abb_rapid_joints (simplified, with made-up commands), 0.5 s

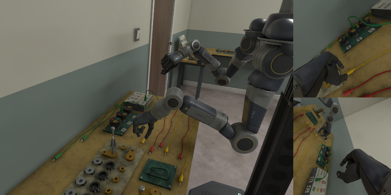R joints 53 40 -58 110 69 -67 -58, 508 -105 1034, 57 19 -80, 14 94 32, 8, tips 15 31 124, 16 63 125, 6 43 74, -10 41 66, -21 39 60. L joints 12 9 0 103 7 -74 -10, 490 255 847, 2 0 -100, -100 -1 -2, 9, tips 15 -30 125, 15 -64 125, 7 -44 74, -10 -41 65, -21 -39 60. Torso joints 602. Base. Camera 268 914 1333, 28 -87 -40, -94 -33 6
T_ROB_R: MoveAbsJ [52.9,40.4,-58.1,109.8,68.6,-67.3,-58.2], v10, fine, tool0;
T_ROB_R: g_MoveTo 7.7;
T_ROB_R: Set_thumb [15.4,30.6,124.3];
T_ROB_R: Set_index [15.5,63.4,125.2];
T_ROB_R: Set_middle [6.2,43.3,74.0];
T_ROB_R: Set_ring [-9.5,40.7,66.2];
T_ROB_R: Set_little [-21.3,38.6,59.9];
T_ROB_L: MoveAbsJ [11.6,8.8,-0.3,103.1,6.7,-74.4,-10.2], v10, fine, tool0;
T_ROB_L: g_MoveTo 9.2;
T_ROB_L: Set_thumb [15.4,-29.7,124.6];
T_ROB_L: Set_index [15.1,-64.0,125.4];
T_ROB_L: Set_middle [6.6,-43.8,74.1];
T_ROB_L: Set_ring [-10.2,-40.7,65.3];
T_ROB_L: Set_little [-21.2,-38.6,59.8];
Set_torso [602.0];
Set_base [0.0,0.0,0.0];

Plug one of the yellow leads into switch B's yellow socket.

T_ROB_R: MoveAbsJ [52.8,40.4,-58.1,109.8,68.6,-67.3,-58.2], v10, fine, tool0;
T_ROB_R: g_MoveTo 7.2;
T_ROB_R: Set_thumb [15.2,30.8,124.3];
T_ROB_R: Set_index [15.9,63.1,125.6];
T_ROB_R: Set_middle [6.3,43.3,74.0];
T_ROB_R: Set_ring [-9.6,40.8,65.3];
T_ROB_R: Set_little [-21.1,38.6,59.9];
T_ROB_L: MoveAbsJ [11.0,6.2,-0.7,98.9,6.4,-67.5,-10.1], v80, fine, tool0;
T_ROB_L: g_MoveTo 9.1;
T_ROB_L: Set_thumb [15.6,-29.4,124.7];
T_ROB_L: Set_index [14.9,-63.8,125.4];
T_ROB_L: Set_middle [6.6,-43.8,73.9];
T_ROB_L: Set_ring [-10.2,-40.7,65.5];
T_ROB_L: Set_little [-20.7,-38.7,59.8];
Set_base [0.0,0.1,0.0];
